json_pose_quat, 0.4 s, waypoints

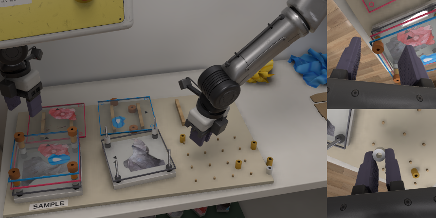R -28 -321 909, 22 11 -97, 45 -89 0, 14. L 164 75 966, 0 -1 -100, -70 -71 1, 56. Base. Camera -801 46 1628, 76 -26 -60, -33 -94 0
{"right": {"position": [-0.028, -0.321, 0.909], "rotation": [0.031, -0.966, -0.227, -0.122], "gripper": 0.014}, "left": {"position": [0.164, 0.075, 0.966], "rotation": [0.003, 0.925, -0.381, 0.000], "gripper": 0.056}, "base": [0.000, 0.000, 0.000]}

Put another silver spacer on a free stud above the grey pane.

{"right": {"position": [-0.045, -0.253, 0.922], "rotation": [0.114, -0.868, -0.426, -0.230], "gripper": 0.000}, "left": {"position": [0.164, 0.076, 0.966]}}
